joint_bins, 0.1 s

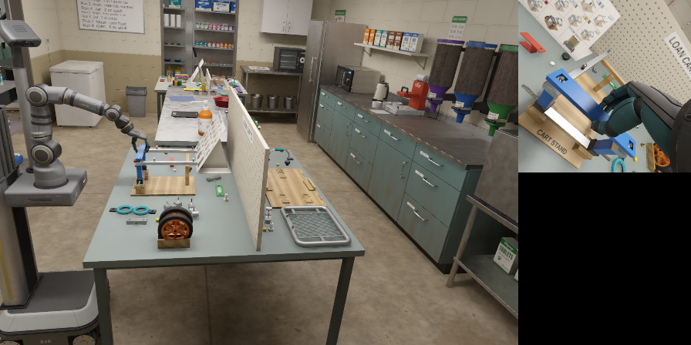R joints 6 -6 3 115 5 34 -7, 478 1 194, 1 1 -100, 100 1 1, 23, tips 12 21 104, 17 57 105, 3 57 105. Torso joints 523. Base. Camera 693 -1763 831, 19 90 -38, 98 -18 8

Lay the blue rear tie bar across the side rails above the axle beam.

128 128 128 129 128 126 128 28 128 128 128 128 128 128 128 128 128 128 128 128 128
